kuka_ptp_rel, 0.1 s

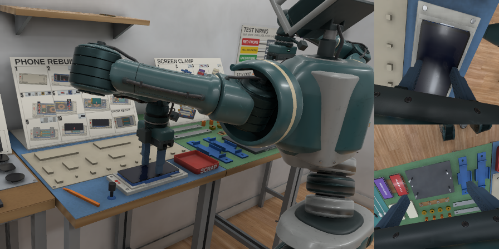R joints 126 68 -91 124 -60 108 -119, 312 -272 271, 0 0 -100, 0 100 0, 110. L joints 108 59 -122 129 -93 72 -23, 345 232 38, -1 1 -100, -100 0 1, 54. Torso joints 366. Base. Camera -346 793 460, 68 -67 -31, -67 -73 11

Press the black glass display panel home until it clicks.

L: PTP_REL {A1 -0.15, A2 -0.05, A3 -0.05, A4 -0.06, A5 -0.15, A6 -0.11, A7 0.02}
